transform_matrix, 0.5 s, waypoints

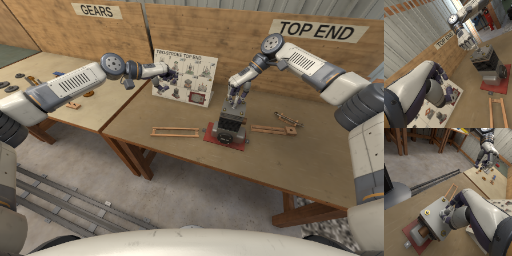R 593 -188 246, -17 -2 -99, -10 99 0, 6, tips 15 33 124, 15 63 125, 7 44 66, -10 40 59, -21 40 53. L 639 84 292, 22 -45 -87, -39 78 -50, 10, tips 18 -29 106, 18 -65 108, 6 -44 74, -10 -40 66, -21 -39 59. Base. Head 0 50. Camera 127 0 632, 64 0 -77, 0 -100 0
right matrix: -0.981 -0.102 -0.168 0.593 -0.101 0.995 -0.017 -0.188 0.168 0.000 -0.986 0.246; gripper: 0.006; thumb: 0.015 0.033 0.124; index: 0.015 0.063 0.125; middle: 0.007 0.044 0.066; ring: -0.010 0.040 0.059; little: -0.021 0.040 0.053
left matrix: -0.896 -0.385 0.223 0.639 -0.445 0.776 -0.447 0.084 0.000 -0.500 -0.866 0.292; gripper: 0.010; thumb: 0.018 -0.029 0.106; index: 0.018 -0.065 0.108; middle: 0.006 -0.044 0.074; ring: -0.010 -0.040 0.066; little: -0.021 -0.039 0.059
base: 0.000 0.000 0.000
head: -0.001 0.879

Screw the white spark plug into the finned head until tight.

right matrix: -0.715 0.688 -0.128 0.593 0.679 0.726 0.111 -0.190 0.169 -0.007 -0.986 0.246; gripper: 0.000; thumb: 0.016 0.047 0.119; index: 0.017 0.050 0.121; middle: 0.007 0.044 0.063; ring: -0.011 0.042 0.057; little: -0.021 0.041 0.051
head: -0.002 0.879
